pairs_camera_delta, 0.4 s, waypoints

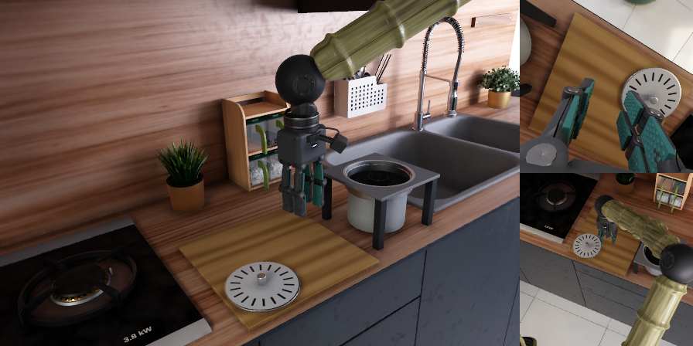R 85 52 777, 7 92 39, -71 32 -63, 42. Camera 507, -6 -92 -39

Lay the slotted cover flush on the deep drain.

position x=-84 y=+110 z=-35 rotation rx=+0.0 ry=-0.2 rz=+0.4
